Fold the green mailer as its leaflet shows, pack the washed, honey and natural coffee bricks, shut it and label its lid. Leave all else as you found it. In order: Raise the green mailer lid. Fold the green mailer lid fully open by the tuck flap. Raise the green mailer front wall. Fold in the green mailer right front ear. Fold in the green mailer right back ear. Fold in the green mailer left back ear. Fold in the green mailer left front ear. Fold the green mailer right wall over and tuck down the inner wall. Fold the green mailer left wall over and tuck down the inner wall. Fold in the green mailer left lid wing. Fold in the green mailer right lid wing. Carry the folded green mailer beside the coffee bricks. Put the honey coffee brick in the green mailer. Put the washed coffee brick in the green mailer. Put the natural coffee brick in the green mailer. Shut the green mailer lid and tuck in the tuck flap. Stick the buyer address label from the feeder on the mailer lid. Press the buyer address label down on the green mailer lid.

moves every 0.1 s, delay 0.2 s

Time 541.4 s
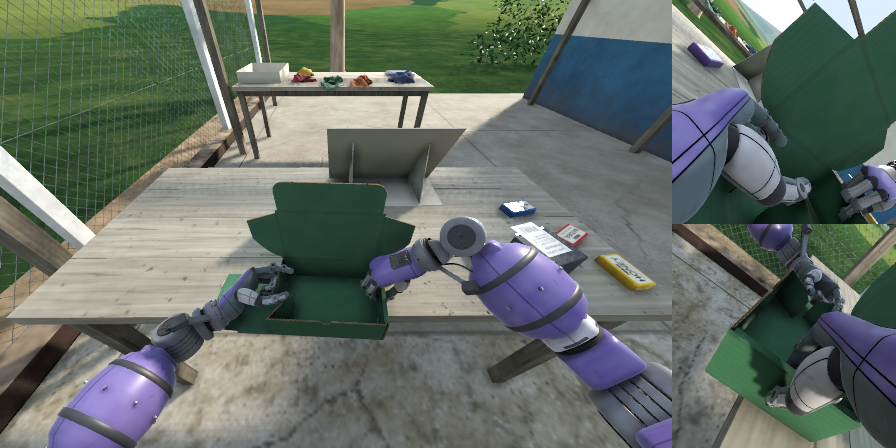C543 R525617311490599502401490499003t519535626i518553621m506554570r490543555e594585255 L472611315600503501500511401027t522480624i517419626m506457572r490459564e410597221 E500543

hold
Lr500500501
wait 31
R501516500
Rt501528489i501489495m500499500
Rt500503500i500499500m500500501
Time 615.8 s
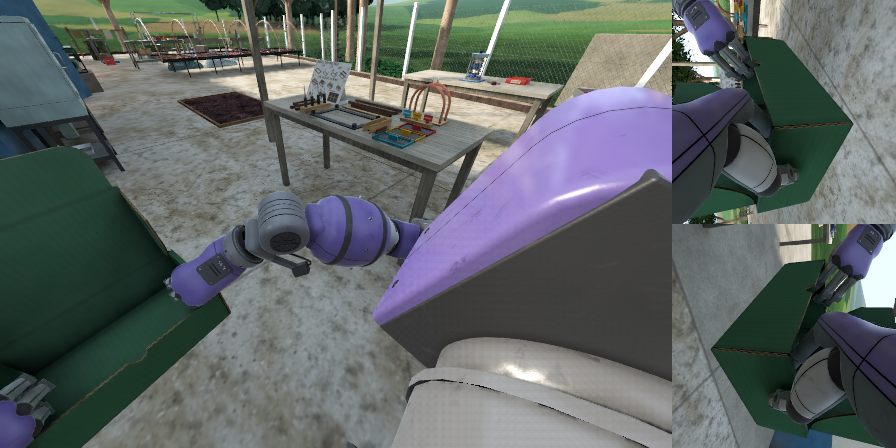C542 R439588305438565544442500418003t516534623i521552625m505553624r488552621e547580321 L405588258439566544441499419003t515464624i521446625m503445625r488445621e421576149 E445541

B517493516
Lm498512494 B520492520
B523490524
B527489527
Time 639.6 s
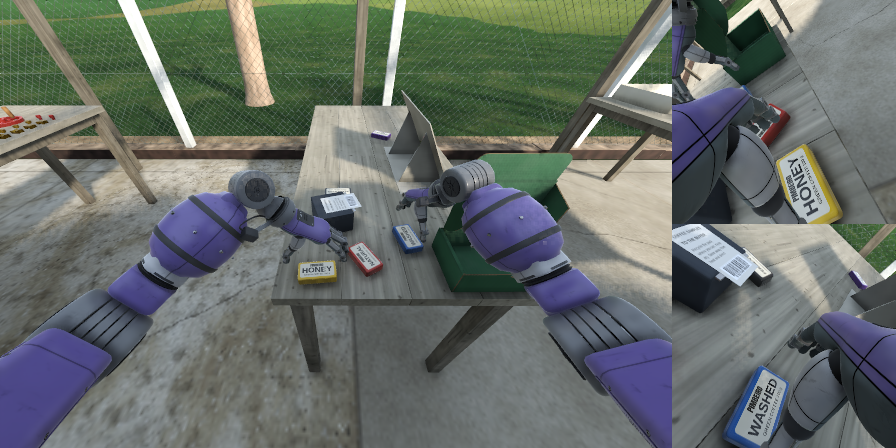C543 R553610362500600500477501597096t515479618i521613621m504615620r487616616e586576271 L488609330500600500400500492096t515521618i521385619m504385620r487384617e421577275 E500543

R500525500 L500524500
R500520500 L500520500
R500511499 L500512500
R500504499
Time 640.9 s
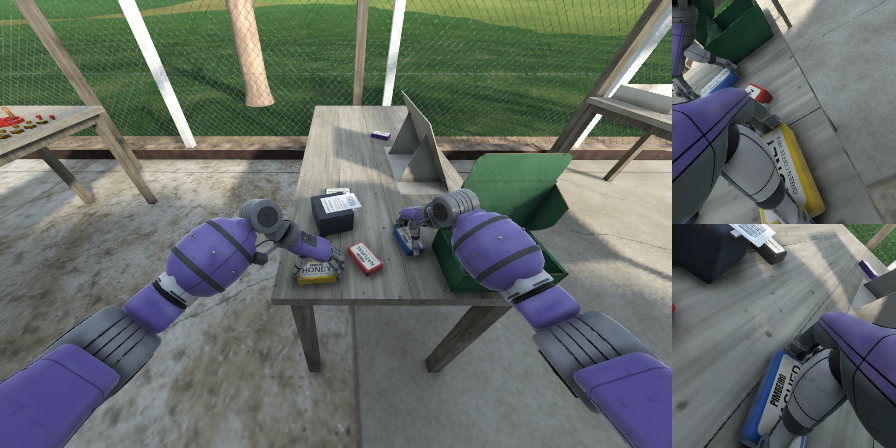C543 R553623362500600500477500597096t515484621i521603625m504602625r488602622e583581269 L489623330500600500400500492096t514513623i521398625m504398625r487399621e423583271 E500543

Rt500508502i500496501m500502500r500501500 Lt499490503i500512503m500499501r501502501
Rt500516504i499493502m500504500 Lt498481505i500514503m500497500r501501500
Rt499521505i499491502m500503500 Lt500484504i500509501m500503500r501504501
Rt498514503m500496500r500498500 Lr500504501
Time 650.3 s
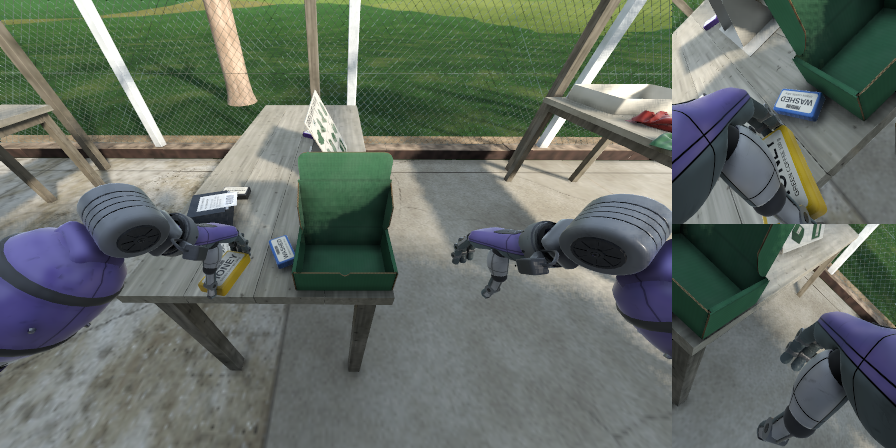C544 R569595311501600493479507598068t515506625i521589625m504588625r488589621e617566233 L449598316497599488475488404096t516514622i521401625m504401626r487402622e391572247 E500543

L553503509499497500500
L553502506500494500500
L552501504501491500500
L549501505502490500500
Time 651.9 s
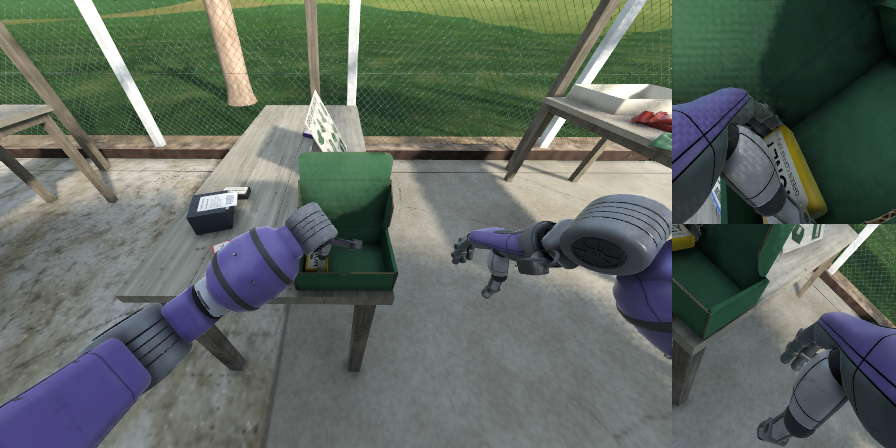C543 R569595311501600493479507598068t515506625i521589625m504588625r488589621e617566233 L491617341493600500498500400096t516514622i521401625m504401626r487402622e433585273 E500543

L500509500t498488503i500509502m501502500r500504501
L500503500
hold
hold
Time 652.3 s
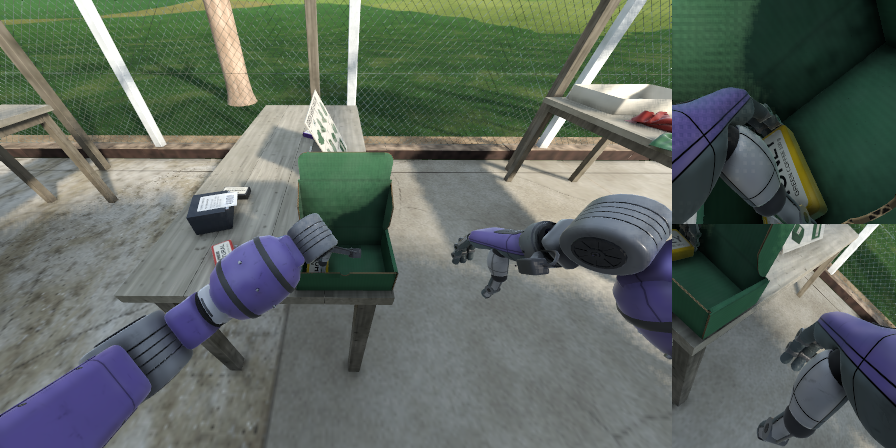C543 R569595311501600493479507598068t515506625i521589625m504588625r488589621e617566233 L491622341493600500498500400096t516514622i521401625m504401626r487402622e434587272 E500543

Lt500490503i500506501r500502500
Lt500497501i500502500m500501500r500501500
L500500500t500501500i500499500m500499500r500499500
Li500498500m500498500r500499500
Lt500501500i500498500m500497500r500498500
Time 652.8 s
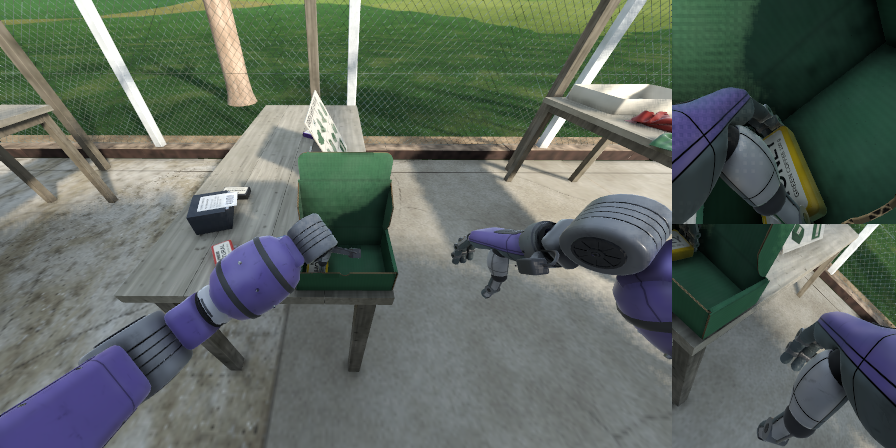C543 R569595311501600493479507598068t515506625i521589625m504588625r488589621e617566233 L491622341493600500498500400096t515515622i521401626m505401626r487402622e433587272 E500543

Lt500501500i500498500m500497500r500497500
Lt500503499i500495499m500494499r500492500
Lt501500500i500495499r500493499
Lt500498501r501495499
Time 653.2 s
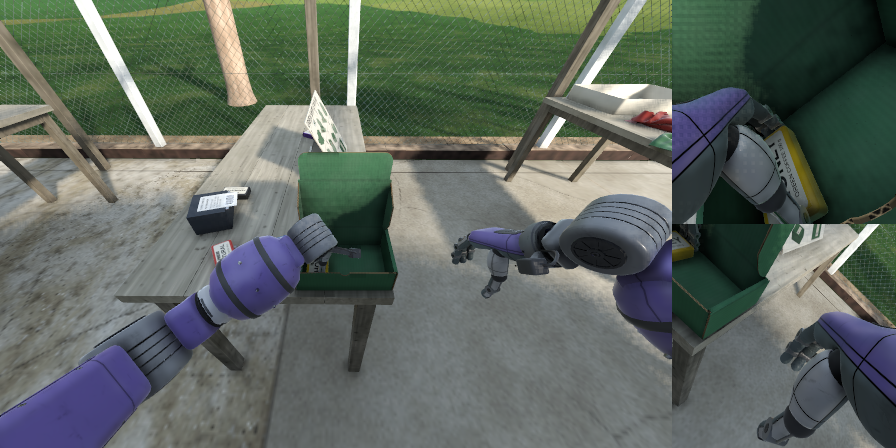C543 R569595311501600493479507598068t515506625i521589625m504588625r488589621e617566233 L491622341493600500498500400096t515518621i521397625m505398626r487399622e433587272 E500543

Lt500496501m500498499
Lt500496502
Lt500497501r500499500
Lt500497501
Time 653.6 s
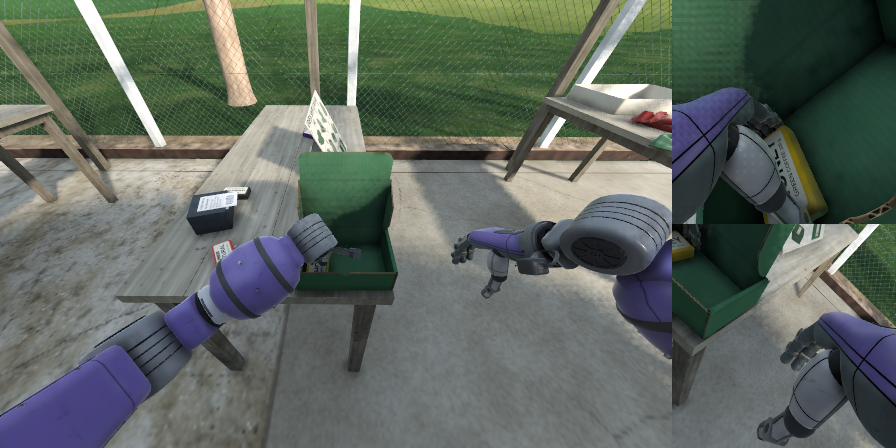C543 R569595311501600493479507598068t515506625i521589625m504588625r488589621e617566233 L491622341493600500498500400096t515516622i521393624m504393625r488393621e434587272 E500543

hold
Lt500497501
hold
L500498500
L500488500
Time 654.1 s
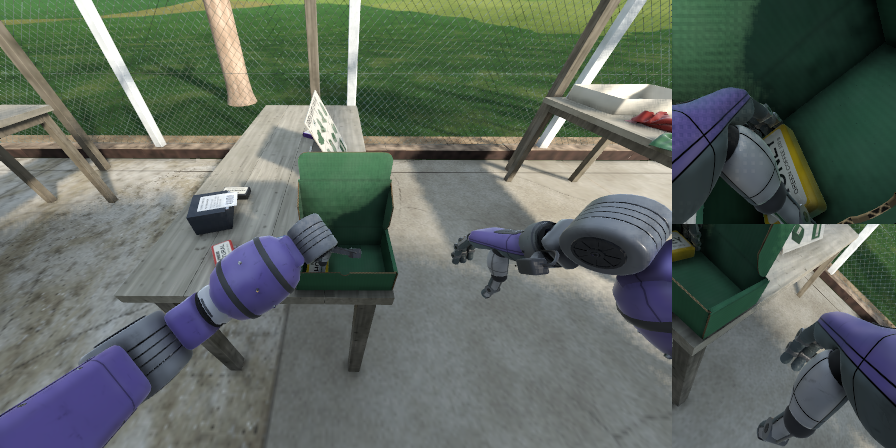C543 R569595311501600493479507598068t515506625i521589625m504588625r488589621e617566233 L491622341493600500498500400096t515513622i521393624m504393625r487392621e434587272 E500543

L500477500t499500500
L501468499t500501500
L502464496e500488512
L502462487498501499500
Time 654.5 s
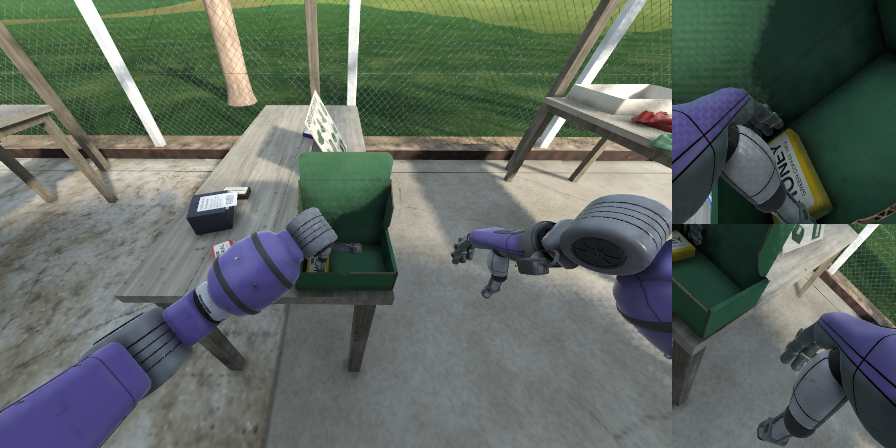C543 R569595311501600493479507598068t515506625i521589625m504588625r488589621e617566233 L491617340493600500498500400096t515512623i521393624m504393625r487392621e433586273 E500543

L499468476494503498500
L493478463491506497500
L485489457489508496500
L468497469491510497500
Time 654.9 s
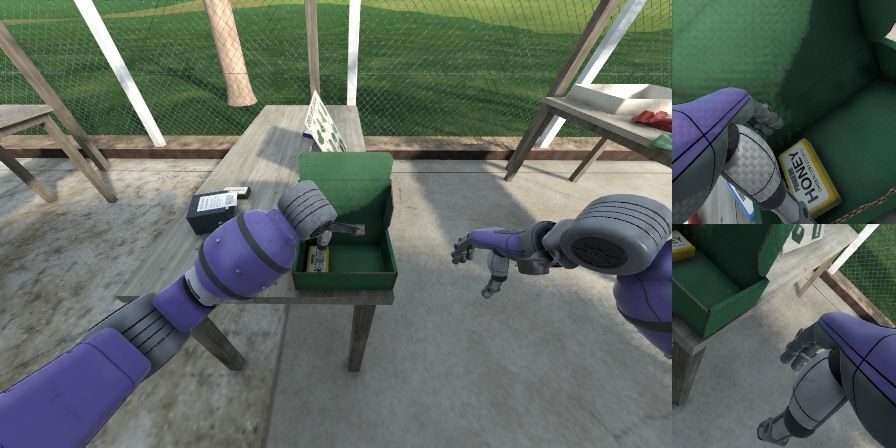C543 R569595311501600493479507598068t515506625i521589625m504588625r488589621e617566233 L492602335495600497496497400096t515513623i521393624m504393625r487392621e432582276 E500543

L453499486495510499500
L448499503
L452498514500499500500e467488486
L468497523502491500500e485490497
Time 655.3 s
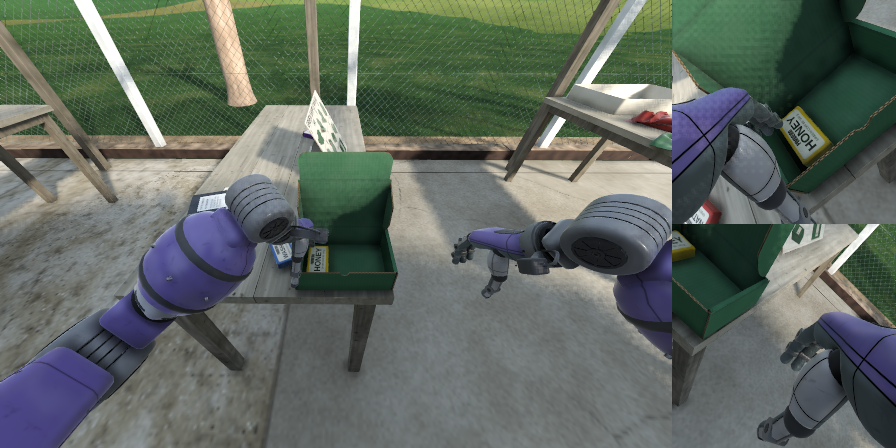C543 R569595311501600493479507598068t515506625i521589625m504588625r488589621e617566233 L480599322497599487482487402096t515513623i521393624m504393624r487392621e419582269 E500543

L482497529504484501500
L494497530505481501500
L499497529505481501500
L499497528505481501500
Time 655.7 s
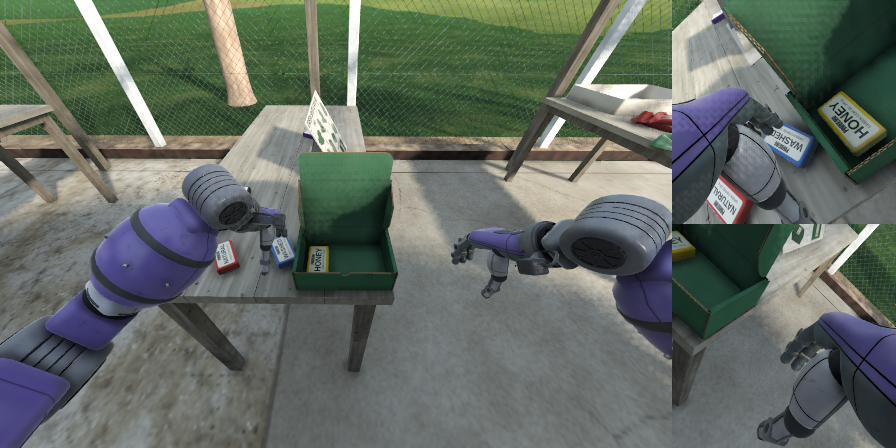C543 R569596311501600493479507598068t515506625i521589625m504588625r488589621e617566233 L465598331499599489493489401096t515513623i521393624m504393624r487392621e412579267 E500543

L499496528505482500500
L500497528505482500500
L500497527505482501500
L500498517503489501500
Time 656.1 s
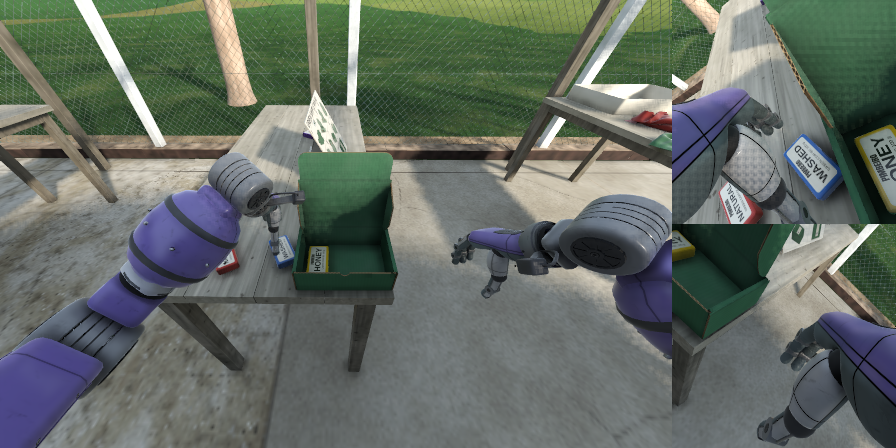C543 R569596311501600493479507598068t515506625i521589625m504588625r488589621e617566233 L464597343500600495521496402096t515513623i521393624m504393624r487392621e420578273 E500543

hold
hold
L500500500501500500500
hold
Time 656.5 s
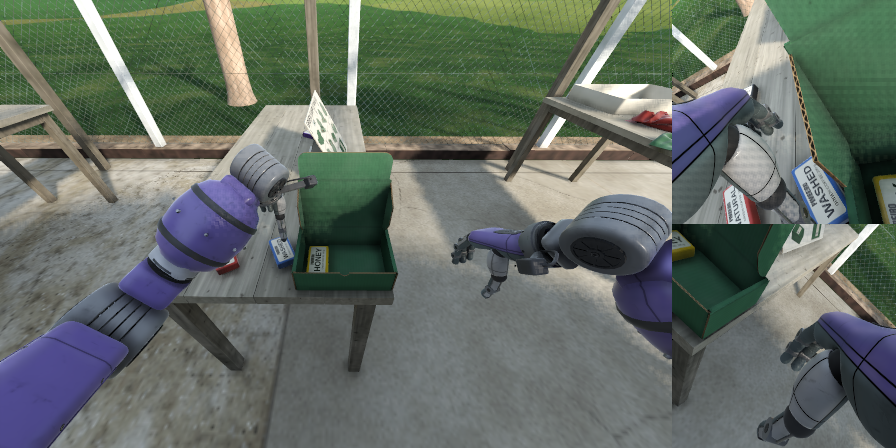C543 R569596311501600493479507598068t515506625i521589625m504588625r488589621e617566233 L464596351500600499537500407096t515513623i521393624m504393624r487392621e426577277 E500543

L500503500t500503498i500497498m500497499r500498499
L500518500t500508495i500492495m500492496r500493495
L500533500
L499541500e498513488
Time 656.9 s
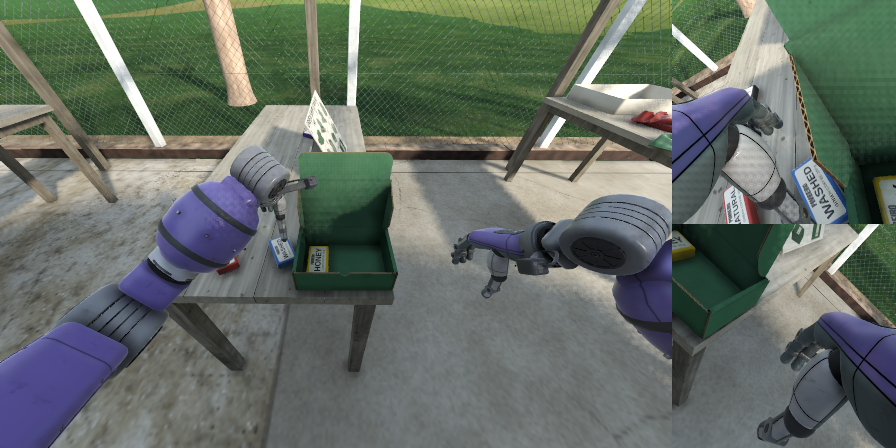C543 R569596311501600493479507598068t515506625i521589625m504588625r488589621e617566233 L464596351500600500537500407096t515514622i521393624m504392624r487391621e426578277 E500543

L500539500r500498499e498511489
L500536499
L500531499
L500524500
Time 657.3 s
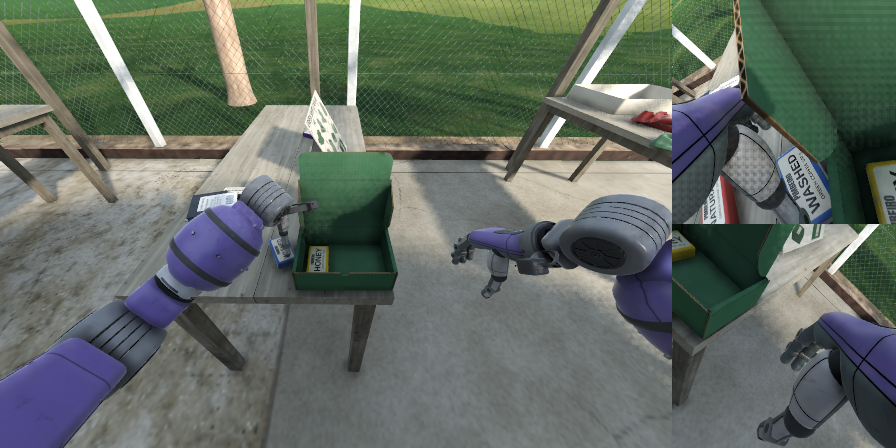C543 R569596311501600493479507598068t515506625i521589625m504588625r488589621e617566233 L464611351500600500537500407096t515520619i521385619m504385621r487385616e425582273 E500543

L500520500
L500511500
hold
hold
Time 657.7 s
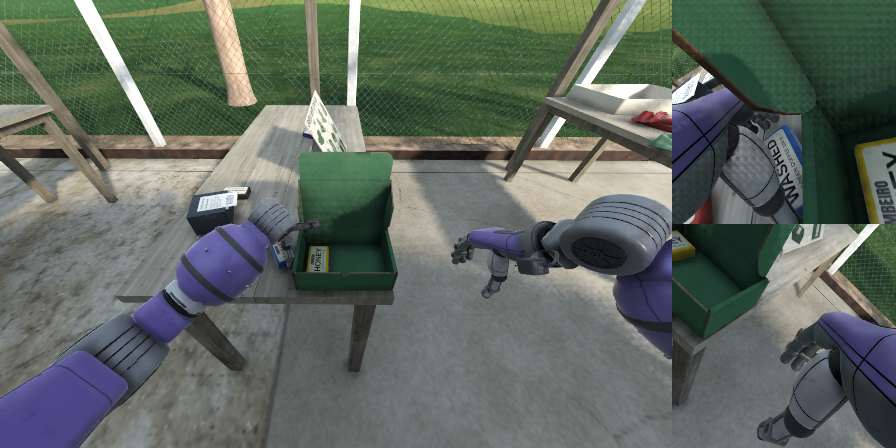C543 R569595311501600493479507598068t515506625i521589625m504588625r488589621e617566233 L464622351500600500537500407096t515521618i521385619m504385621r487385616e426586270 E500543

hold
Lt500495503i500505503m500506503r500505503
Lt500490506i500510506m500512505r500510505
Lt500490505i500511506m500512504r500511505
Lt500490504i500512504m500511502r500511503
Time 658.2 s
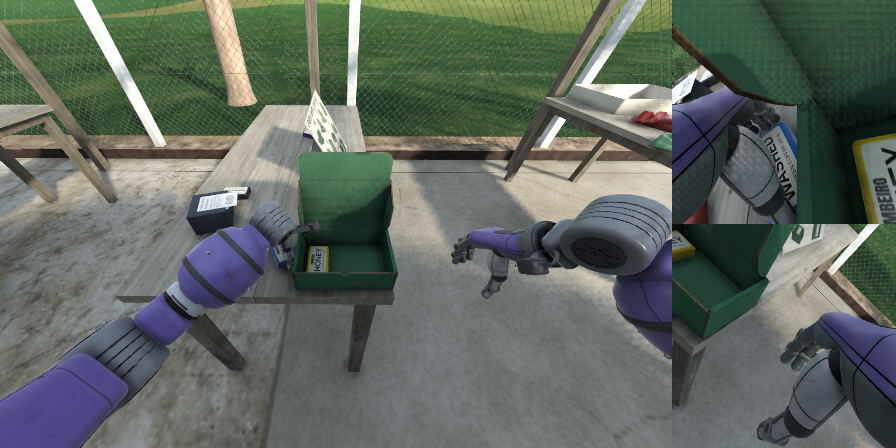C543 R569595311501600493479507598068t515506625i521589625m504588625r488589621e617566233 L464623351500600500537500407096t515519619i521387620m504388622r487387618e426586269 E500543

Lt500491502i500501500m500511501r500510501
Lt500500501m499513500r500512500
Lt500495501i500500501m500501500r500502500
Lt499489503i500505502m500501500
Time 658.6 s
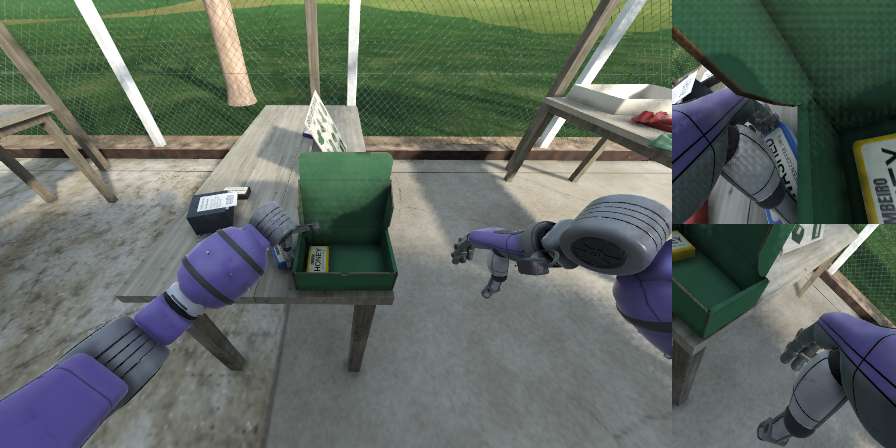C543 R569595311501600493479507598068t515506625i521589625m504588625r488589621e617566233 L464623351500600500537500407096t516512623i521395624m504399625r487400622e426586269 E500543

Lt498480505i500508503r500496500
Lt498484504m500503501r500501500
Lt499482504i499511503m500508500
Lt500483504i499513504
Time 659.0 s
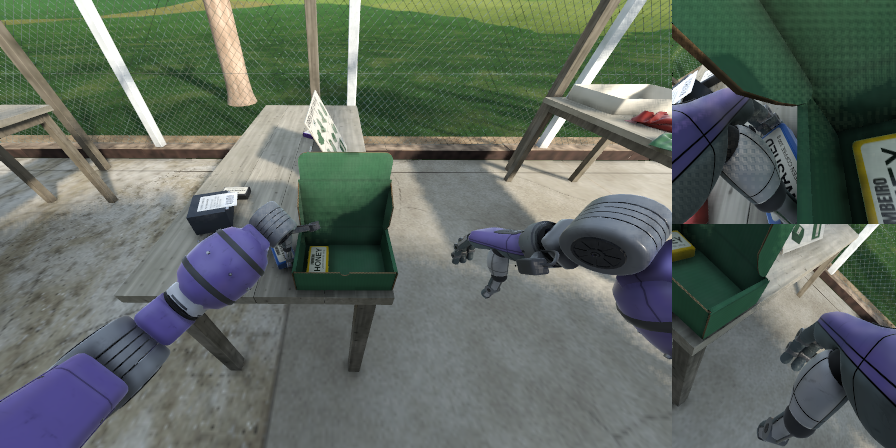C543 R569595311501600493479507598068t515506625i521589625m504588625r488589621e617566233 L464623351500600500537501407096t515511623i521394624m504398625r487399621e426586269 E500543

Lr501503501
Li500510503
hold
L500499500r500501500
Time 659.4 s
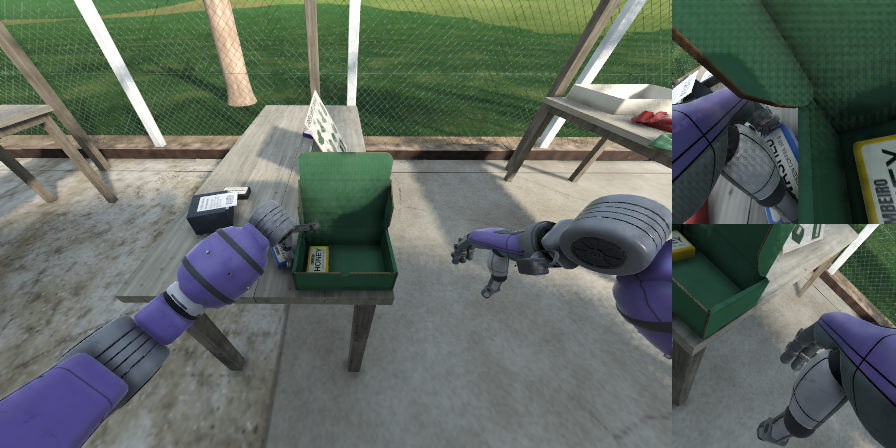C543 R569595311501600493479507598068t515506625i521589625m504588625r488589621e617566233 L464623351500600500537500407096t515513623i521395624m504400625r488400622e426586269 E500543

L500494500
L500485500
L500476500
L500470498
L499464496e495489509
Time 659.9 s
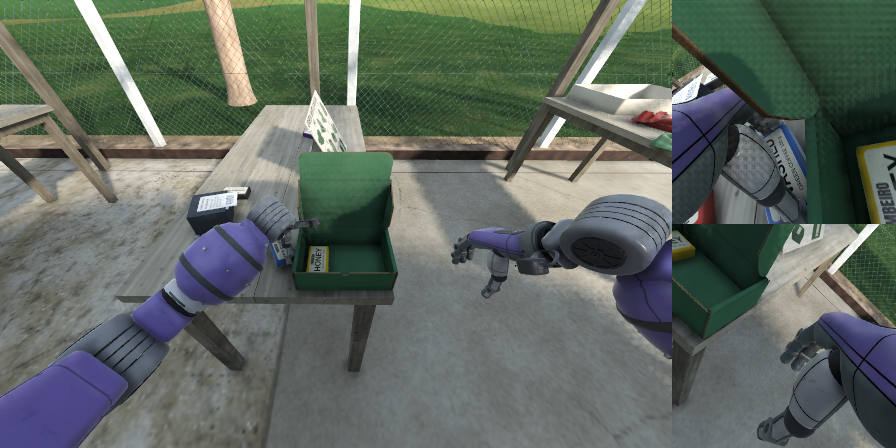C543 R569595311501600493479507598068t515506625i521589625m504588625r488589621e617566233 L464619351500600500537500407096t515513623i521395624m504400625r487400622e426585270 E500543

L498462490e493488507
L497462484e491491504
L498472484e493494502
L499487491
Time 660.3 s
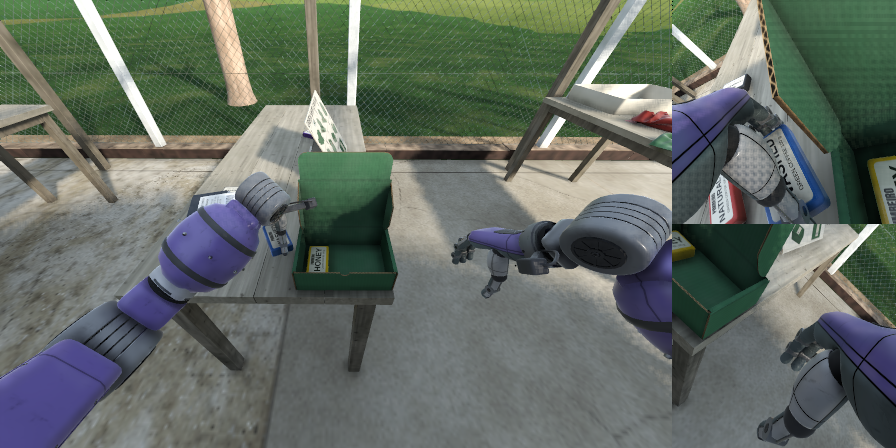C543 R569595311501600493479507598068t515506625i521589625m504588625r488589621e617566233 L464604348500600501537501407096t515513623i521395624m504400625r487400622e424582273 E500543

hold
hold
L500500492498507500500
L501499483496515500500
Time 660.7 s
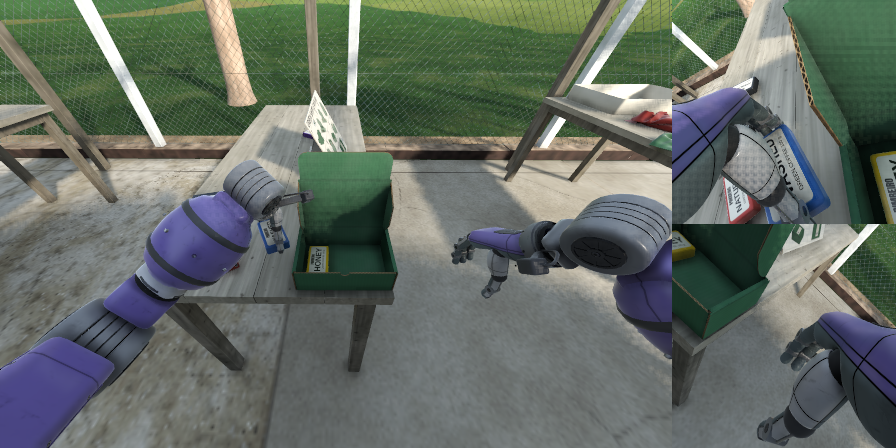C543 R569595311501600493479507598068t515506625i521589625m504588625r488589621e617566233 L463599345500600500537500407096t515513623i521395624m504400625r487400622e422580273 E500543

L500500480496518499500
L500500480496518499500
L501500480496518500500
L502500480495518500500
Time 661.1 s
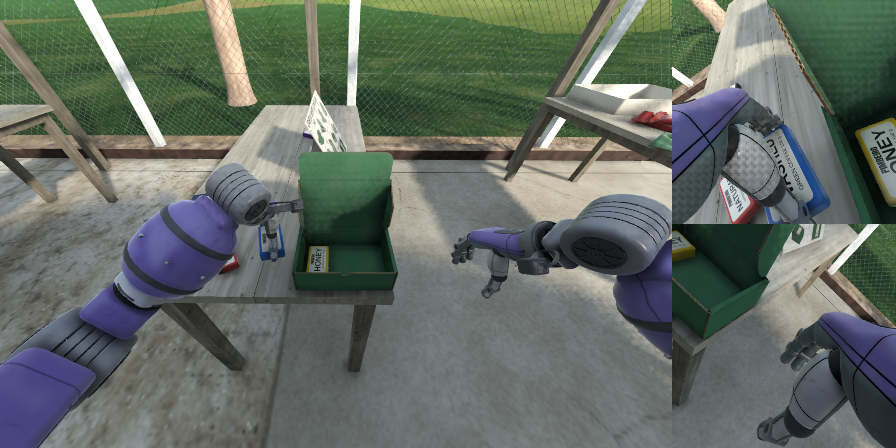C543 R569595311501600493479507598068t515506625i521589625m504588625r488589621e617566233 L463599338500600496517496402096t515513623i521395624m504400625r487400622e417580270 E500543

L503500479495518499500
L505500479496518499500i498509503m501507501r500502500
L513501479496518499500
L523500479495517500500
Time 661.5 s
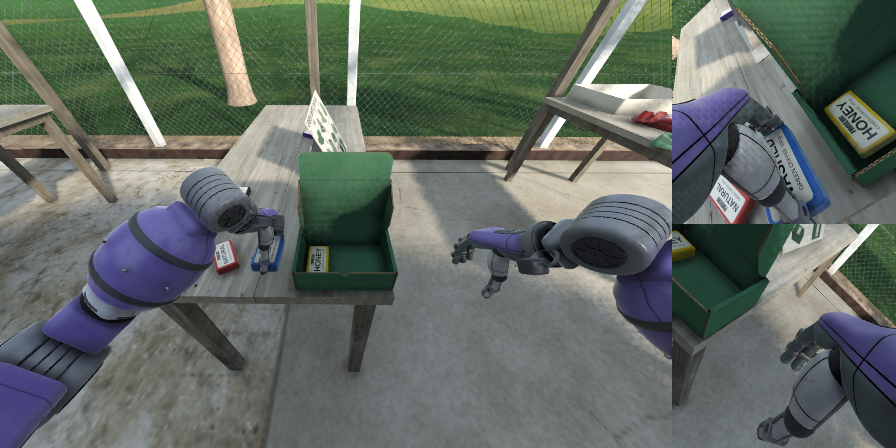C543 R569595311501600493479507598068t515506625i521589625m504588625r488589621e617566233 L464599329499599490490490401096t515513623i521395624m504400625r487400622e411580266 E500543

L536500485
L546500493499500499500
L550500498500495499500
L550500501501493500500
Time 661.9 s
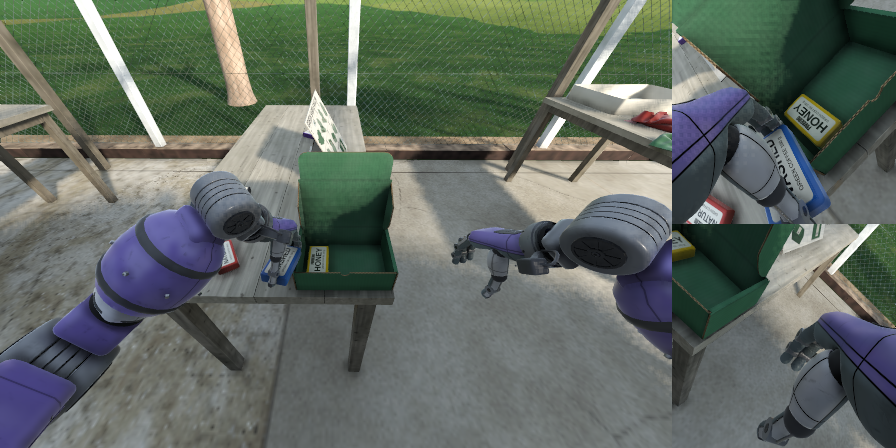C543 R569595311501600493479507598068t515506625i521589625m504588625r488589621e617566233 L476599322497599486473485405096t515513623i521395624m504400625r487401621e413580266 E500543

L547500507502493500500e540501519
L542501514504493499500e536498516
L531502522506493499500
L522504528507494499500
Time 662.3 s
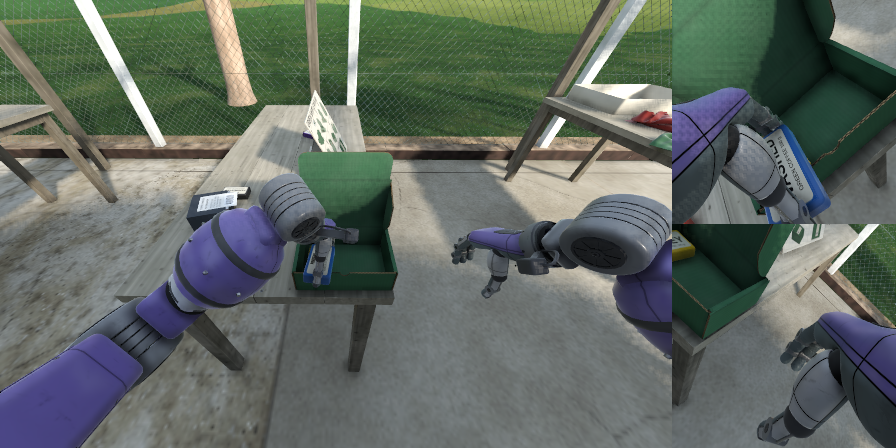C543 R569595311501600493479507598068t515506625i521589625m504588625r488589621e617566233 L496599323498599487482487403096t515513623i521395624m504400625r487401621e430583275 E500543

L516507531508496500500
L513512529507496500500
L508521519505497499500
L503528510
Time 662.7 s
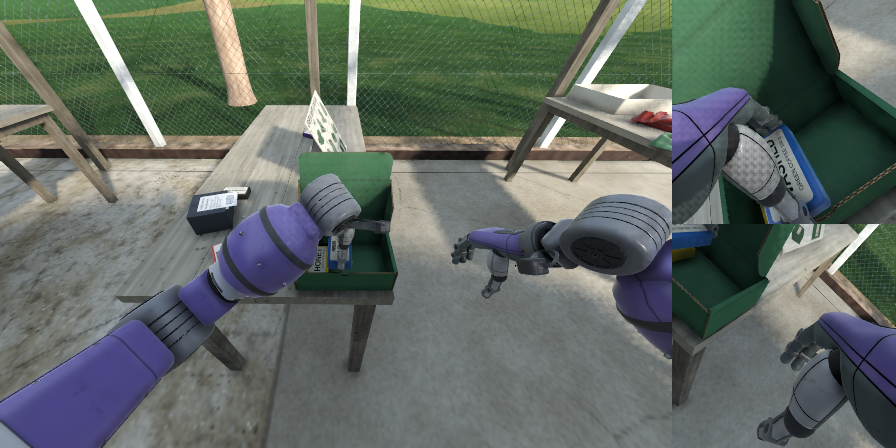C543 R569595311501600493479507598068t515506625i521589625m504588625r488589621e617566233 L506602335499600497490497401096t515513623i521395624m504400626r487401621e441581279 E500543

L500530505
L499526503
L499521501
L499517500e497503496
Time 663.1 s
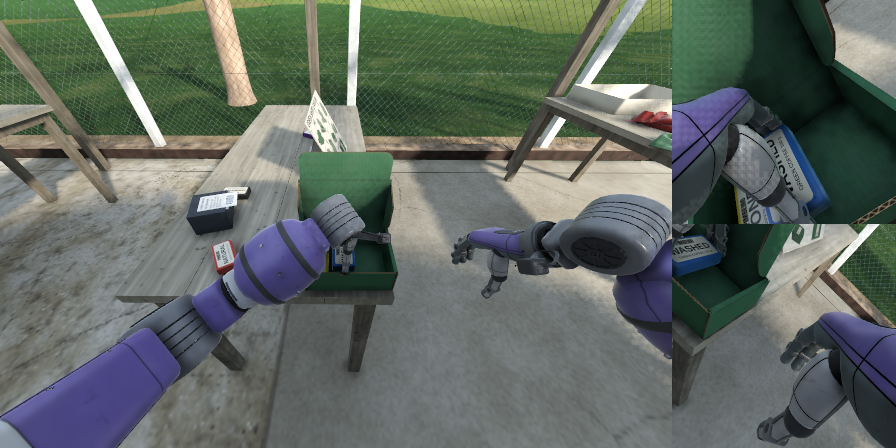C543 R569595311501600493479507598068t515506625i521589625m504588625r488589621e617566233 L507613340500600500492500400096t515513623i521395624m504400626r487401621e443584277 E500543

L500515500
L500514500
L500510500
hold
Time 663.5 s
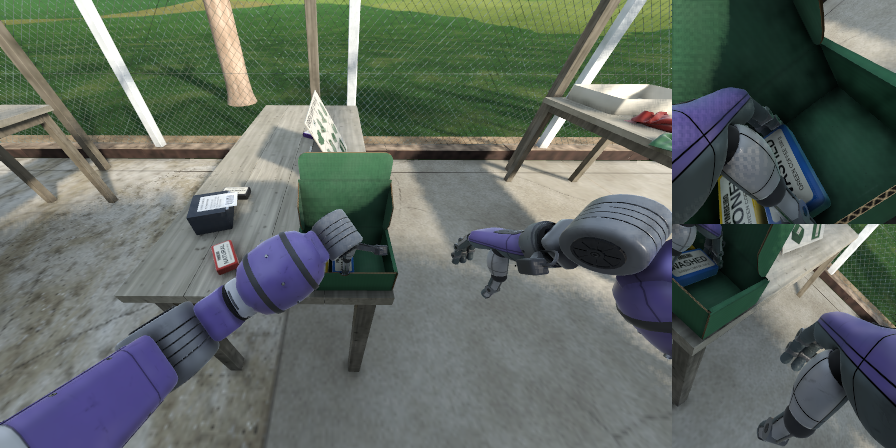C543 R569596311501600493479507598068t515506625i521589625m504588625r488589621e617566233 L507621340500600500492500400096t515513623i521395624m504400626r487401621e443586275 E500543

hold
Lt500486504i500507502m501505500
Lt500495502i500502501m500502500r500501500
Lt500501500i500499500m500499500r500499500
Lm500498500r500498500
Lt500501500i500497499m500497500r500497500
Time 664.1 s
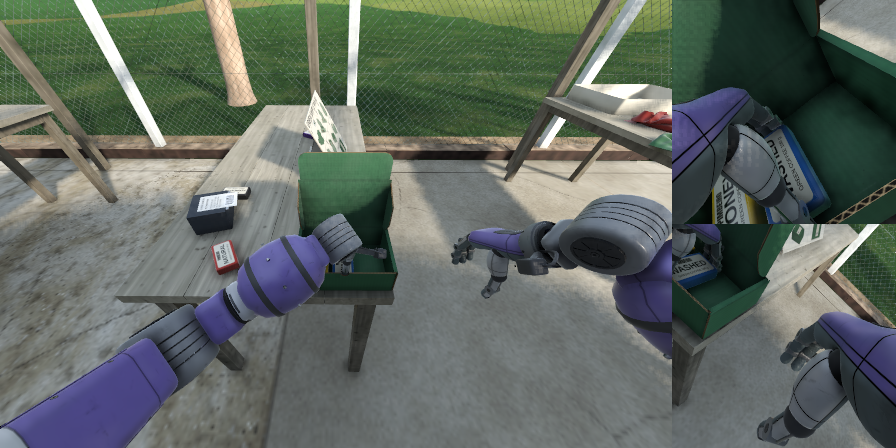C543 R569596311501600493479507598068t515506625i521589625m504588625r488589621e617566233 L507622340501600500492500400096t515514622i521395624m504400625r487401621e443587274 E500543

Lt500502499i500497499m500497500r500497500
Lt500502499
Lt500499500i500499500m500496499r500496500
Lt500498501i500501500r500494499
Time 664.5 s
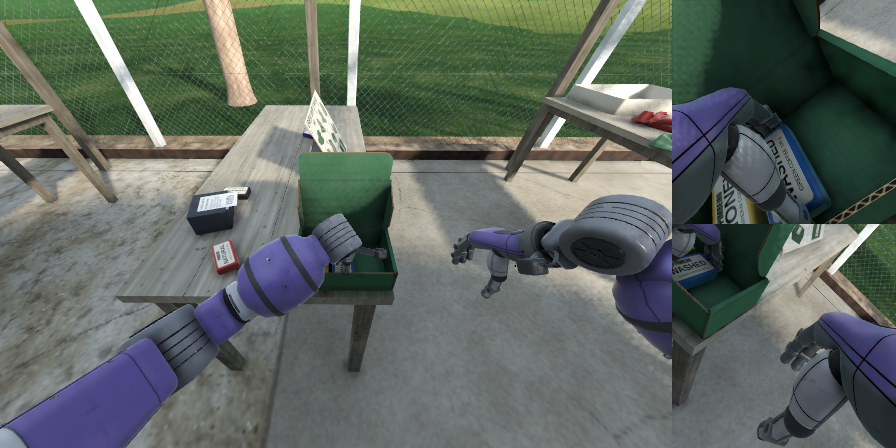C543 R569596311501600493479507598068t515506625i521589625m504588625r488589621e617566233 L507622340500600500492500400096t515516622i521392623m504397626r487398622e443587274 E500543

hold
Lt500498501
L500498500m500499500
L500489500
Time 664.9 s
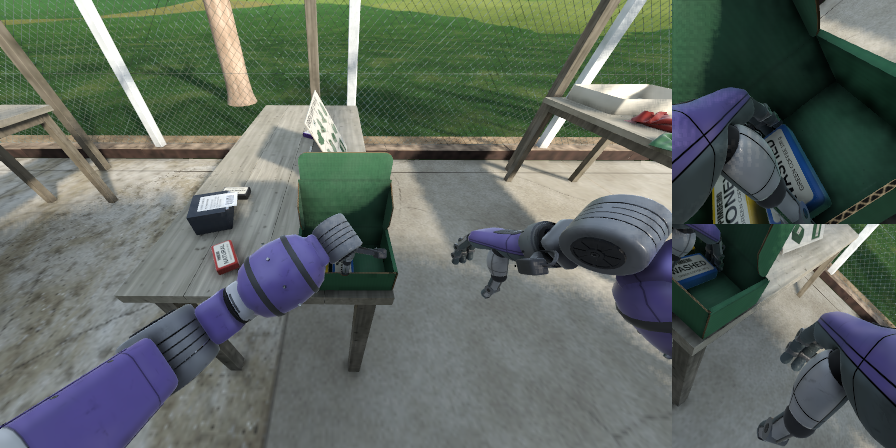C543 R569596311501600493479507598068t515506625i521589625m504588625r488589621e617566233 L507622340500600500492500400096t515515622i521393623m504393625r487392621e443587274 E500543

L500477500
L500468498
L499465495
L496464489498501501500
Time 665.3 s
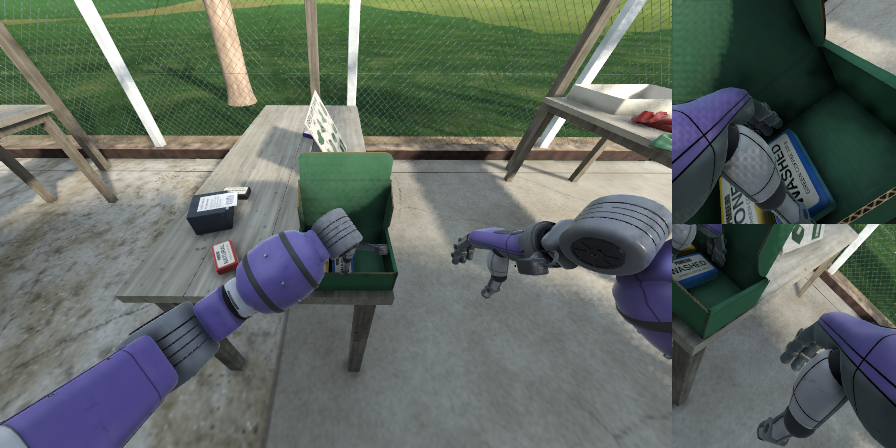C543 R569596311501600493479507598068t515506625i521589625m504588625r488589621e617566233 L507617340500600500492500400096t515514622i521393623m504393625r487392621e443586275 E500543

L492467480496503501500e491490507
L484478469493505501500
L475490461490506501500
L464497468491507500500
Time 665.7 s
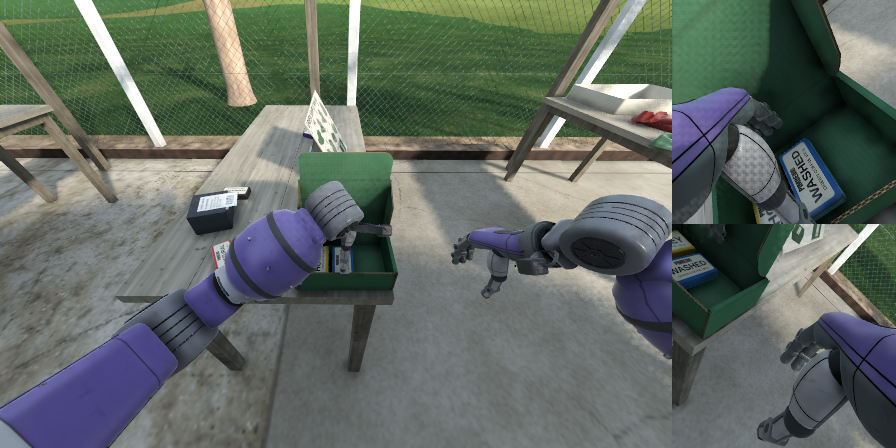C543 R569596311501600493479507598068t515506625i521589625m504588625r488589621e617566233 L505603335500600498490498401096t515514622i521393623m504392625r487392621e441582278 E500543

L454498481494508500500
L448500491496509501500
L446501497498508501500
L446500502499505500500
